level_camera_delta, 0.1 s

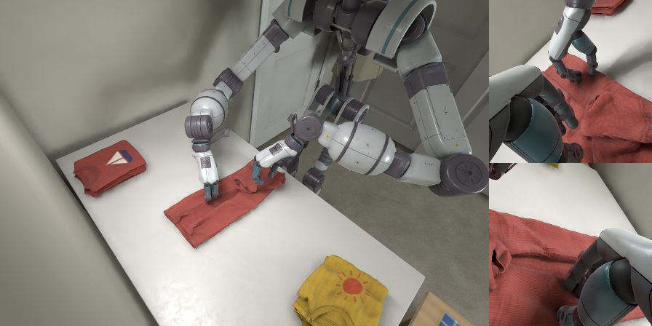R -85 818 616, 0 100 0, 19 0 -98, 22, tips 22 37 153, 30 81 154, 6 79 154. L 117 741 632, -1 100 0, 92 1 38, 22, tips 21 -37 153, 30 -79 155, 6 -79 155. Base. Camera 841, 4 73 68, 100 -5 0

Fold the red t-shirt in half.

R500502501500500500501t500499500i500501500m500500500 L505498499500500500500t500501500i500500500m500500500 B500500500
